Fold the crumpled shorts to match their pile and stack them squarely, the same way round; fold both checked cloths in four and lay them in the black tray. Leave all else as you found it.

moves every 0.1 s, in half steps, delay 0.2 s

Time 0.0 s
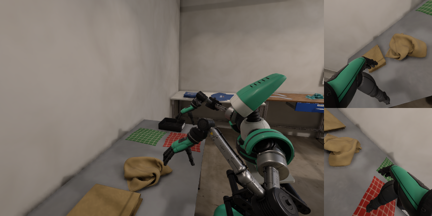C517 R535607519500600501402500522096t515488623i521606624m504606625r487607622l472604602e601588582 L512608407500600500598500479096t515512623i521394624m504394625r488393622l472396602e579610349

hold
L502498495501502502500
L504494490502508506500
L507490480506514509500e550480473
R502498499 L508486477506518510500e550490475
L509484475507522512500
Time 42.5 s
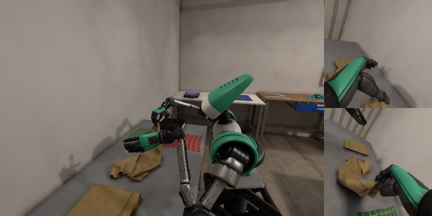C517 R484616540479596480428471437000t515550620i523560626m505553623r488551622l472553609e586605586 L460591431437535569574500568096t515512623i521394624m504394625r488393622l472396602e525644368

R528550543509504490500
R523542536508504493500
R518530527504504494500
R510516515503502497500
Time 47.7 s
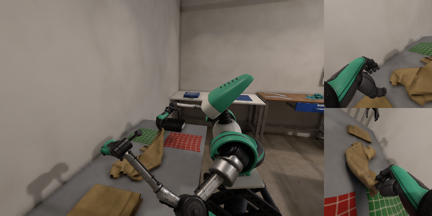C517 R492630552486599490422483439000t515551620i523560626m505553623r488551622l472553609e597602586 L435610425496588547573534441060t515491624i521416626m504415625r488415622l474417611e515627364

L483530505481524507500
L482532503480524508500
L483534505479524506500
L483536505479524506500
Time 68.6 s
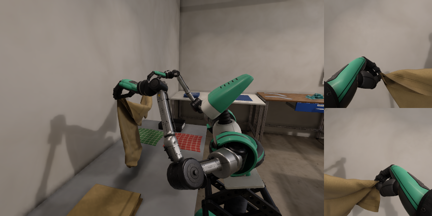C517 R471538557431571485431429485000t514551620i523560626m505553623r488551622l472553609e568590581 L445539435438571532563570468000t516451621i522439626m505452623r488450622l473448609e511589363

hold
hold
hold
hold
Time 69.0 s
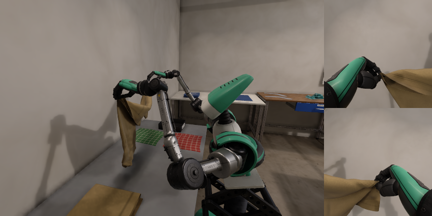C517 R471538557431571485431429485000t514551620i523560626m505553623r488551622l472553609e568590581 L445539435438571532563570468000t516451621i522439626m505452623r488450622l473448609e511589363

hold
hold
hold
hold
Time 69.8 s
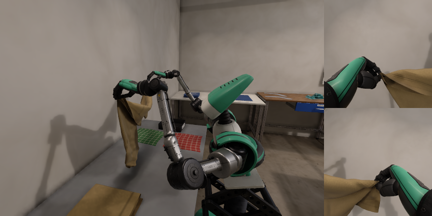C517 R471538557431571485431429485000t514551620i523560626m505553623r488551622l472553609e568590581 L445539435438571532563570468000t516451621i522439626m505452623r488450622l473448609e511589363

hold
hold
hold
hold
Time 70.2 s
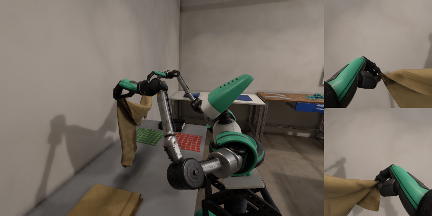C517 R471538557431571485431429485000t514551620i523560626m505553623r488551622l472553609e568590581 L445539435438571532563570468000t516451621i522439626m505452623r488450622l473448609e511589363

hold
hold
hold
hold
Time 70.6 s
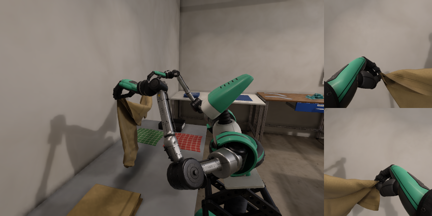C517 R471538557431571485431429485000t514551620i523560626m505553623r488551622l472553609e568590581 L445539435438571532563570468000t516451621i522439626m505452623r488450622l473448609e511589363

hold
hold
hold
hold
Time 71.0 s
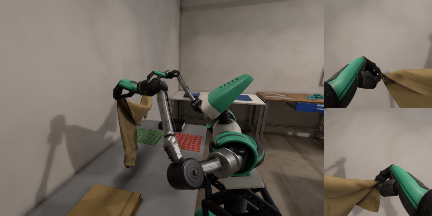C517 R471538557431571485431429485000t514551620i523560626m505553623r488551622l472553609e568590581 L445539435438571532563570468000t516451621i522439626m505452623r488450622l473448609e511589363

hold
hold
hold
hold
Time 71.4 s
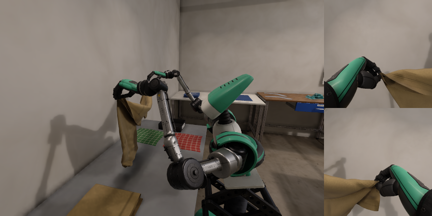C517 R471538557431571485431429485000t514551620i523560626m505553623r488551622l472553609e568590581 L445539435438571532563570468000t516451621i522439626m505452623r488450622l473448609e511589363

hold
hold
hold
hold
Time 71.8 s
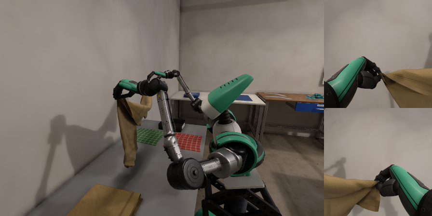C517 R471538557431571485431429485000t514551620i523560626m505553623r488551622l472553609e568590581 L445539435438571532563570468000t516451621i522439626m505452623r488450622l473448609e511589363

hold
hold
hold
hold
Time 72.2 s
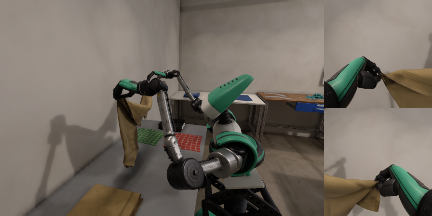C517 R471538557431571485431429485000t514551620i523560626m505553623r488551622l472553609e568590581 L445539435438571532563570468000t516451621i522439626m505452623r488450622l473448609e511589363

hold
hold
hold
hold
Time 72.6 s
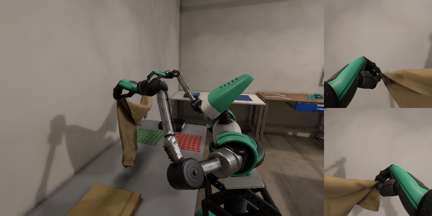C517 R471538557431571485431429485000t514551620i523560626m505553623r488551622l472553609e568590581 L445539435438571532563570468000t516451621i522439626m505452623r488450622l473448609e511589363

hold
hold
hold
hold
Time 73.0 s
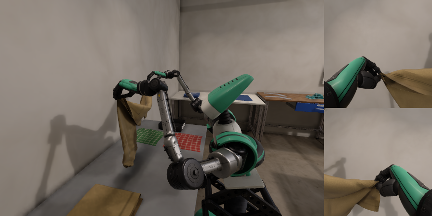C517 R471538557431571485431429485000t514551620i523560626m505553623r488551622l472553609e568590581 L445539435438571532563570468000t516451621i522439626m505452623r488450622l473448609e511589363

hold
hold
hold
hold
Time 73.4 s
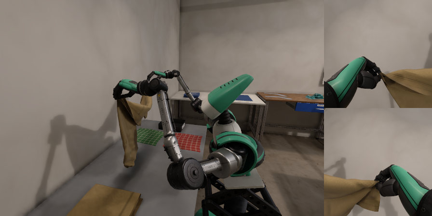C517 R471538557431571485431429485000t514551620i523560626m505553623r488551622l472553609e568590581 L445539435438571532563570468000t516451621i522439626m505452623r488450622l473448609e511589363

hold
hold
hold
hold
hold
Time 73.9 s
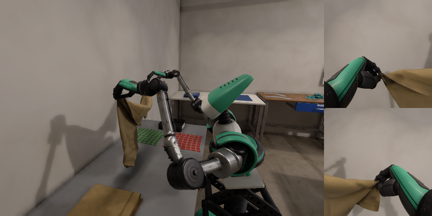C517 R471538557431571485431429485000t514551620i523560626m505553623r488551622l472553609e568590581 L445539435438571532563570468000t516451621i522439626m505452623r488450622l473448609e511589363

hold
hold
hold
hold
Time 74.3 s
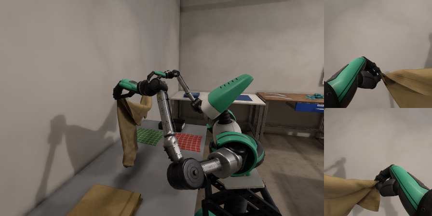C517 R471538557431571485431429485000t514551620i523560626m505553623r488551622l472553609e568590581 L445539435438571532563570468000t516451621i522439626m505452623r488450622l473448609e511589363

hold
hold
R492504507 L491502504
R480508515499500498500 L478506511
R464516523 L463514521
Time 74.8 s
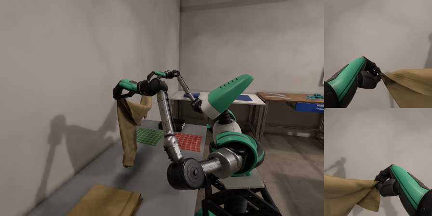C517 R471538557431571485431429485000t514551620i523560626m505553623r488551622l472553609e568590581 L445539435438571532563570468000t516451621i522439626m505452623r488450622l473448609e511589363

R454522529499500498500 L453520528499500498500
R450526535501500497500 L448524532
R450528535501500497500 L449524529497498499500
R453532534501500497500 L453528528497498499500
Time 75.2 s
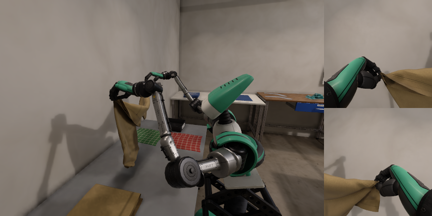C517 R465541561432571485430430485000t514551620i523560626m505553623r488551622l472553609e565591579 L438542438438572532564570467000t516451621i522439626m505452623r488450622l473448609e509590367

R458536530501500497500 L457534528499500498500
R467542524500500496500 L464542523499500498500
R475550519500500496500 L474550517499500496500e496516501
R491558510501500491500e512516508 L492556507495502493500e504516488
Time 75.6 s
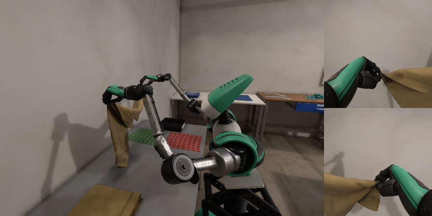C517 R455548568433573485429432484000t514551620i523560626m505553623r488551622l472553609e560592577 L428548444439573531565568467000t516451621i522439626m505452623r488450622l473448609e505591373

R509560501504498488500 L508558499494504490500
R524554495506496487500 L523554493494504490500
R530554490504496488500 L531556492493504488500
R532552489504496488500 L534554493494504490500
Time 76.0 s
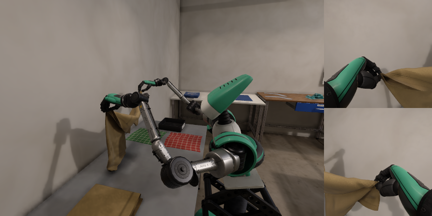C517 R452559570438577485425436483000t514551620i523560626m505553623r488551622l472553609e561595578 L425559447443577530568564464000t516451621i522439626m505452623r488450622l473448609e505595371

R534552488502496488500 L534552493494504490500
R537550490502496488500 L537552491496504489500
R540548488502496488500 L539550489496502489500
R540548488504496488500 L541550490494502490500
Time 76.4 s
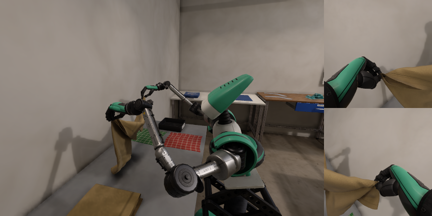C517 R459571568445582486421443479000t514551620i523560626m505553623r488551622l472553609e568599581 L432571445450582528571558459000t516451621i522439626m505452623r488450622l473448609e508599366

R540548486504496488500 L539550491494504490500
R540550486502496488500 L539550491494504490500
R540550486502496488500 L539550491494504490500
R538550487502496488500 L539548491494504490500
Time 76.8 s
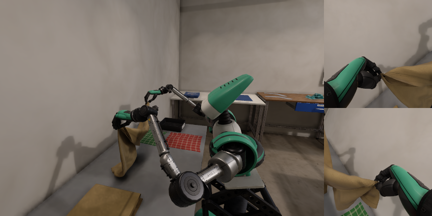C517 R467581566452587486417450476000t514551620i523560626m505553623r488551622l472553609e576602584 L440582443456586525574551456000t516451621i522439626m505452623r488450622l473448609e512602360

R537548485504496488500 L539548491494504490500e524502473
R536550483504496488500e545492505 L537548491494504490500
R534552482504496488500 L536546492493504488500
R533550480504496488500 L536546492493504488500
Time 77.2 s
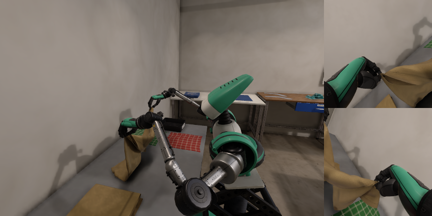C517 R474592563459590487414457473000t514551620i523560626m505553623r488551622l472553609e585603586 L448592442463590523576544452000t516451621i522439626m505452623r488450622l473448609e517605355

R532552477506496487500 L536546492493504488500
R532548472506496487500 L534546493493504488500
R531548470505496485500 L534544493491502489500
R530548468503496486500 L536542492491502489500
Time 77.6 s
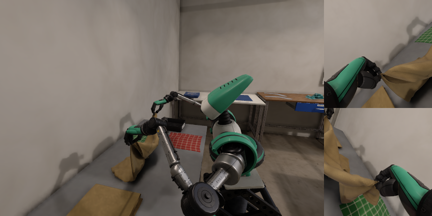C517 R481603559467594489411465470000t514551620i523560626m505553623r488551622l472553609e593601586 L455602440470593519578535448000t516451621i522439626m505452623r488450622l473448609e521605350

R528548467504498488500 L536540492491504489500
R529548465504498488500 L534540493493504488500
R528546463506496487500 L534540493493504488500
R527546461506496487500 L534540493494504490500
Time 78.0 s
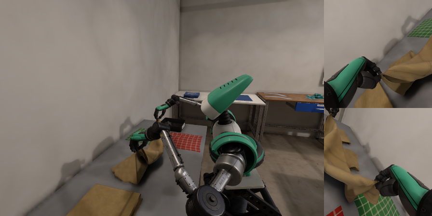C517 R487613553476597491409474467000t514551620i523560626m505553623r488551622l472553609e597601586 L462611438478597514579526445000t516450621i522439626m505452623r488450622l473448609e525606348

R526544462504496488500 L534538493492504490500
R527544461504496488500 L534536493492502490500
R526542462504496488500 L532534494491502489500
R521536466504498490500 L526528494494502490500
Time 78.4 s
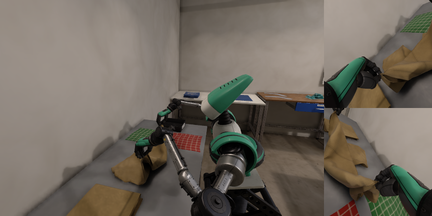C517 R493623546484599494408483464000t514551620i523560626m505553623r488551622l472553609e599601586 L469619437485598510579518442000t516450621i522439626m505452623r488450622l473448609e528606345

R514526475503498492500 L520520496497502493500
R509514485500498496500 L512510497499502496500
R504504494
hold
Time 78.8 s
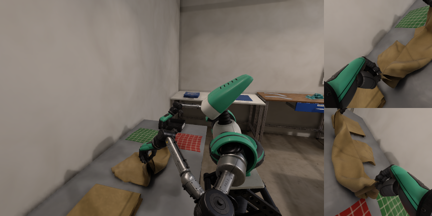C517 R498630539491600497408491462000t514551620i523560626m505553623r488551622l472553609e598601586 L475625436492599506579510440000t516450621i522439626m505452623r488450622l473448609e530607344

hold
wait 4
R499506492501500497500
R498516484
R496528474502500495500
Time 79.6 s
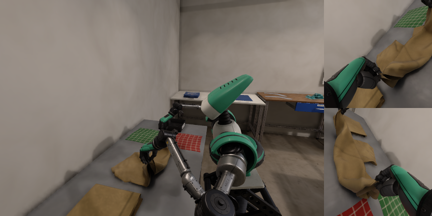C517 R498631538492600496408491462000t514551620i523560626m505553623r488551622l472553609e598601586 L476626436493600506579509440000t516450621i522439626m505452623r488450622l473448609e530607344

R495536467504500494500
R495540461503500492500
R495540461503500492500
R496532469502500495500
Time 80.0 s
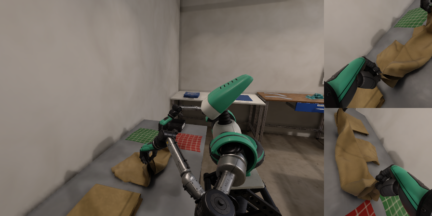C517 R497636534495600498408495461000t514551620i523560626m505553623r488551622l472553609e594604586 L476626436492600506579509440000t516450621i522439626m505452623r488450622l473448609e530607344

R497522477503500497500
R499510487
hold
hold
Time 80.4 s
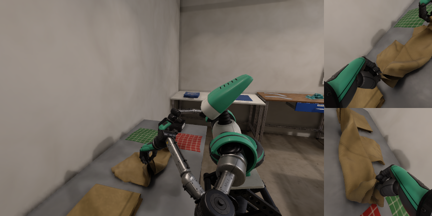C517 R497642528500600500408499462000t514551620i523560626m505553623r488551622l472553609e588608586 L476626436493600506579509439000t516450621i522439626m505452623r488450622l473448609e530607344

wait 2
R500500500t503510494i498486495m500501500r499505500l500505501
Rt501488502i498501498m500512502r500511500l499511501
Rt501475504i498512499m500517502r500521500l500520500
Rt501468505i498515500m500516502r501516500l500515499
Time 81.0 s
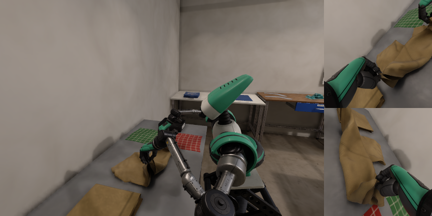C517 R497643527500600500408500462000t514551620i523560626m504553623r488552622l472554610e587608585 L476626436493600506579509439000t516450621i522439626m505452623r488450622l473448609e530607344

Rt501471502i499515500m500517501l501509499
Rt500487500i499510499m499513500r500506500l501507499
Rt500497500
Rt500502500m500505500
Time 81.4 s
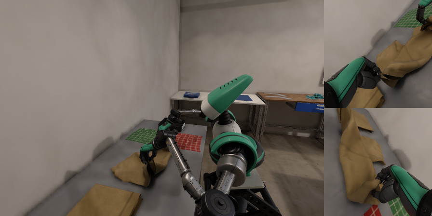C517 R497643527500600500408500462036t515521625i521573625m504571625r488571622l472572609e587608585 L476626436493600506579509440000t516450621i522439626m505452623r488450622l473448609e530607344

Rt500502500m500502500l500501500
Ri501498501m501500500
Ri501497501m500499500
Ri501496501m500498500
Ri500496500m500497500
